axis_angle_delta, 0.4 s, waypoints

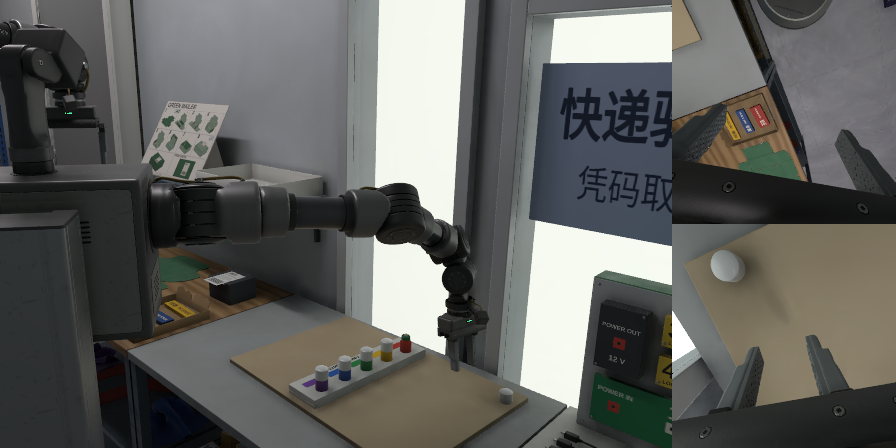R 189 -837 81, -11 -6 -99, -39 92 -1, 44. L 456 29 541, 0 0 -100, 0 100 0, 110. Base. Camera -973 -303 737, 95 -19 -25, -19 -98 0

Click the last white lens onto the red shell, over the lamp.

right position: -6.7 -7.6 -1.7; rotation: -0.17 0.39 0.91 13.6
left position: 0.1 -0.1 -0.1; rotation: 0.72 0.69 -0.03 0.1
base: 0.0 0.0 0.0
